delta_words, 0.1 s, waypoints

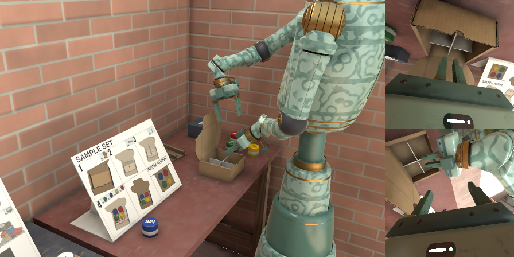R 156 508 1419, 22 89 -41, 79 -40 -45, 84. L 168 678 1445, -62 71 34, -49 0 -87, 14. Base. Camera 784, 1 37 93, 100 -1 0

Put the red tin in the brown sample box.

R right 0 tipnear 1 L right 0 tipaway 0 B501504498
